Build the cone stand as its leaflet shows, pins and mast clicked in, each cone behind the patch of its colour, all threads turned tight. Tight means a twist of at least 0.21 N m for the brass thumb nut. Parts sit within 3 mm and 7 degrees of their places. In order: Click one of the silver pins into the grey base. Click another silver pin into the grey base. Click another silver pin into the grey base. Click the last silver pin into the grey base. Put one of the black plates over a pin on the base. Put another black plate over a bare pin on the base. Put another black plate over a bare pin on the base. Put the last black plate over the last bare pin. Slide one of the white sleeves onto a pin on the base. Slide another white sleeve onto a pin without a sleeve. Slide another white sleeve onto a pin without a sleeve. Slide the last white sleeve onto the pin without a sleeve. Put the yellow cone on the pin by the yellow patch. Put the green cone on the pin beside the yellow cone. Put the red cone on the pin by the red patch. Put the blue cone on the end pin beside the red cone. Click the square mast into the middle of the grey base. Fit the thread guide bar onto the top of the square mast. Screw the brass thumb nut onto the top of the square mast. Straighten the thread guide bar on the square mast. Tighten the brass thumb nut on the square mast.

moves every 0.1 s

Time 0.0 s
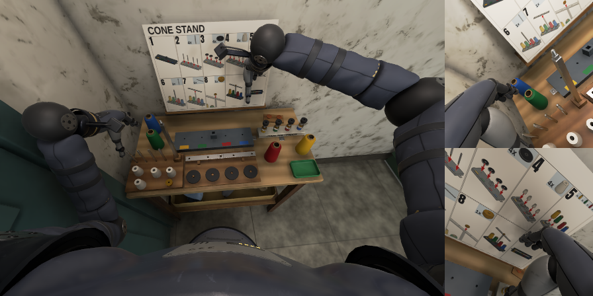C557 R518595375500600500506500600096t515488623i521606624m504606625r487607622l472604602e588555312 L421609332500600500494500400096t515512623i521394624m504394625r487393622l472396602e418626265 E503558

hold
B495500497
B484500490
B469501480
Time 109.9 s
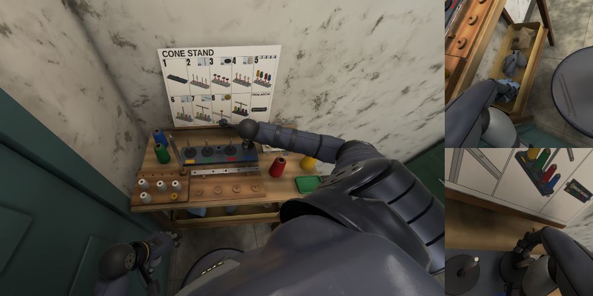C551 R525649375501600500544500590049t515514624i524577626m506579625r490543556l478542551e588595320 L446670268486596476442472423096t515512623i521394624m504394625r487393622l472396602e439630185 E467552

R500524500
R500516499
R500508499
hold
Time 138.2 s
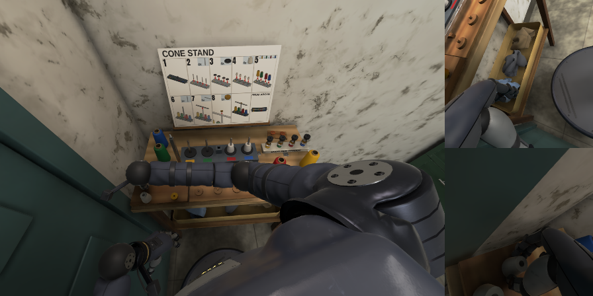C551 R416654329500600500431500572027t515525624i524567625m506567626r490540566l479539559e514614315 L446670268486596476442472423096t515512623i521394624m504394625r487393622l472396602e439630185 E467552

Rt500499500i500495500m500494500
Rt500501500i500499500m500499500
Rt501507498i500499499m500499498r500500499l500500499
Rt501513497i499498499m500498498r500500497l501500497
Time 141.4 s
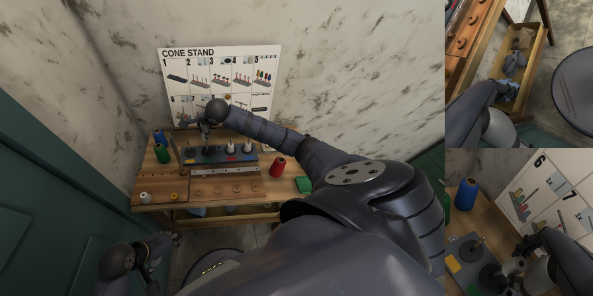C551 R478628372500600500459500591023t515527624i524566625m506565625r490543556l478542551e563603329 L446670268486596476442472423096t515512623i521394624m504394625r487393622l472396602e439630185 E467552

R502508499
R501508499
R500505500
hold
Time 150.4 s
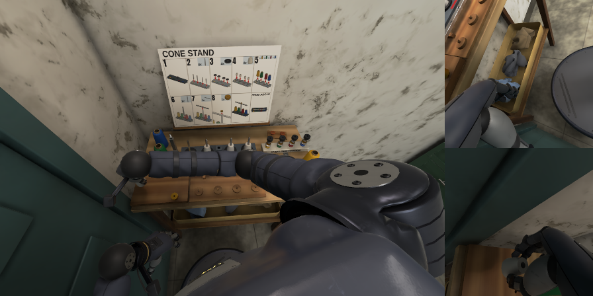C551 R420636327506599513410500544024t515526624i523565625m506565625r490540559l479540554e516608324 L446670268486596476442472423096t515512623i521394624m504394625r487393622l472396602e440630185 E467552

R505465543r500501498l500501498
R512469544t501510498
R518472545i500495499r500501499l500501499e516480522
R525477544r499501499l500501499
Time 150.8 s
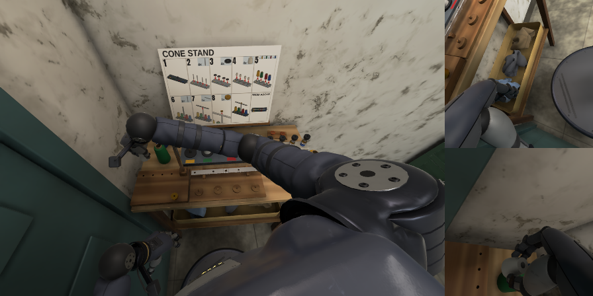C551 R424622346506599513410500544023t515527624i524565625m506564625r491541557l479541552e520599333 L446670268486596476442472423096t515512623i521394624m504394625r487393622l472396602e439630185 E467552

R532482542
R538490538499500500500t500511497m500494498r499501499
R543497534r500501499
R546506529
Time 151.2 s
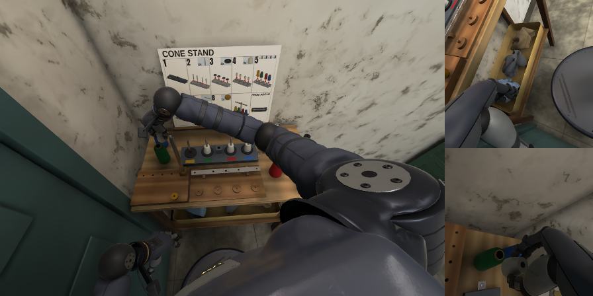C551 R440617362506599512410500544023t515527624i524565626m506564625r490542556l478542551e534595338 L446670268486596476442472423096t515512623i521394624m504394625r487393622l472396602e439630185 E467552

R547514524r500501499
R541522517
R528526509
R514521504t501511498
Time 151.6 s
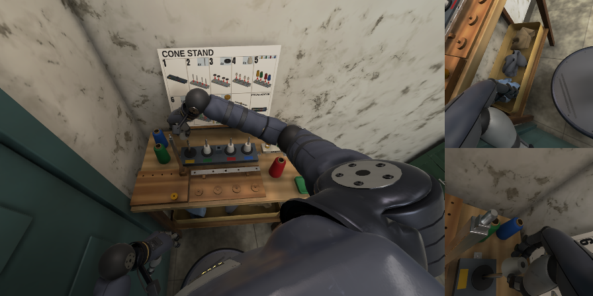C551 R456625370506599512410500544023t515527624i524565626m506564625r490543556l478542551e551597336 L446670268486596476442472423096t515512623i521394624m504394625r487393622l472396602e439630185 E467552

R505511501
hold
hold
hold
R500501500
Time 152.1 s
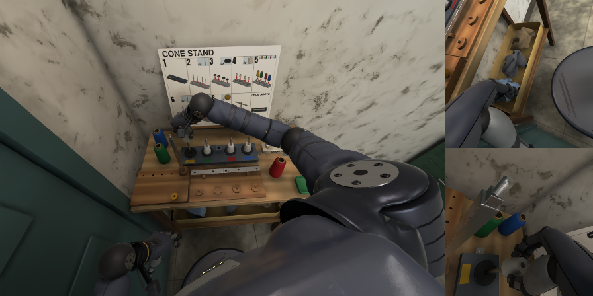C551 R458628370506599512410500544023t515527624i524565626m506564625r490543556l478542551e553598336 L446670268486596476442472423096t515512623i521394624m504394625r487393622l472396602e439630185 E467552

R500504500
R500507500
R500508501
R500506501
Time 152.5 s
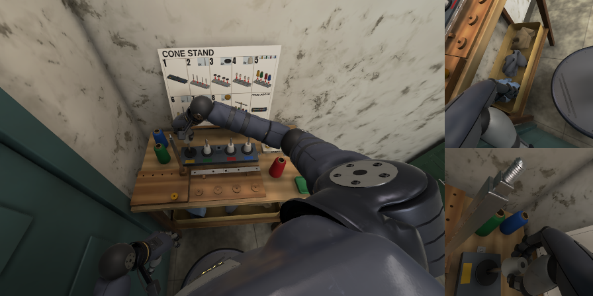C551 R458631371506599512410500544023t515527624i524565626m506564625r490543556l478542551e553599335 L446670268486596476442472423096t515512623i521394624m504394625r487393622l472396602e439630185 E467552

R500505500t502511497i499494498
hold
hold
hold
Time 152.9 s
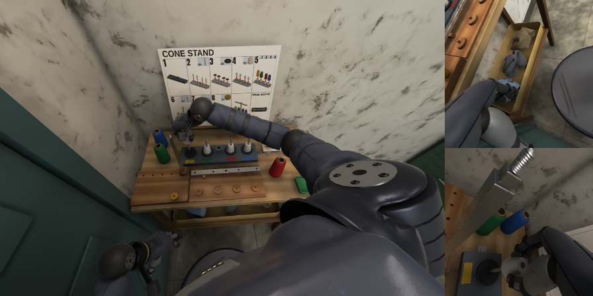C551 R458632371506599512410500544023t516527624i524565625m506564625r490543556l478542551e553599335 L446670268486596476442472423096t515512623i521394624m504394625r487393622l472396602e439630185 E467552

R500506500
R500514500
R500523499
R500528500
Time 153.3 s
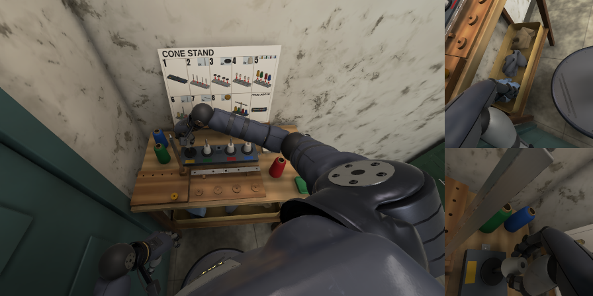C551 R458639370506599512410500544023t516527624i524565625m506564625r490543556l478542551e553601333 L446670268486596476442472423096t515512623i521394624m504394625r487393622l472396602e439630185 E467552

R500531500
R500530500
R500523500
R500515499
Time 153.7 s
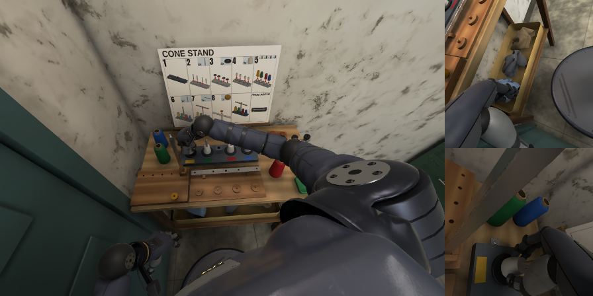C551 R458650371506599512410500544023t516527624i524565625m506564625r490543556l478542551e553605330 L446670268486596476442472423096t515512623i521394624m504394625r487393622l472396602e439630185 E467552

R500507499
hold
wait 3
R500500500t500506499i499497499m500497499
R500501500t500499500i500499500m500499500
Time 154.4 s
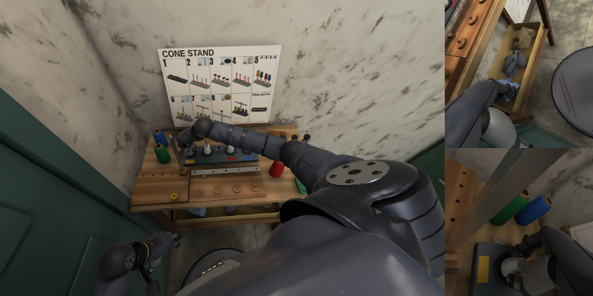C551 R458651370506599512410500544023t516527624i524565625m506564625r490543556l478542551e553606329 L446670268486596476442472423096t515512623i521394624m504394625r487393622l472396602e439630185 E467552

R500500500t500498500i500501500m500502500
R500497500t500498500i500503500m500503500
R500486500t500497500i500504500m500504500
R500473500t500493500i500508500m500509500r500499502l500499501e502490509
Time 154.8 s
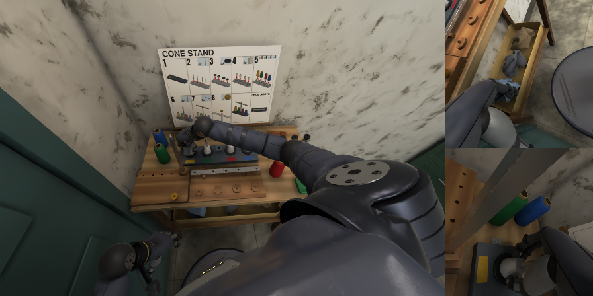C551 R458649370506599512410500544029t515524625i524568625m506567626r490543556l478542551e553605330 L446670268486596476442472423096t515512623i521394624m504394625r487393622l472396602e439630185 E467552

R503460500500503500500t500487500i500514500m500515500r500497503l501497503e503486511
R507451500500507501500t500490500r500498506l501498505e505486510
R515449500500510502500r500499504
R524452499501513503500l500500502
